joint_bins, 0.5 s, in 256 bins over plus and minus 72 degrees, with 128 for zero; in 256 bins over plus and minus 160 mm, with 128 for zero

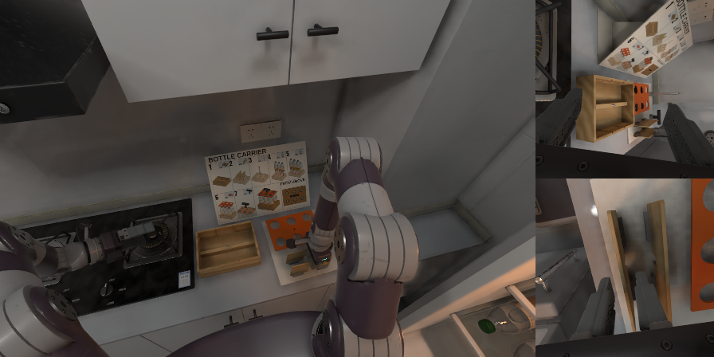R joints 17 31 42 107 8 0 64, 327 -271 894, 0 0 -100, 100 0 0, 26. L joints 34 46 34 76 -107 -70 -89, 502 248 1018, 42 -80 -43, -20 -54 82, 94. Torso joints 816. Base. Head -16 47. Camera 20 -22 1692, 66 -18 -73, -27 -96 0

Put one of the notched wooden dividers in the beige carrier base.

128 136 141 110 114 125 141 72 128 128 128 128 128 128 128 255 128 128 128 128 128 128
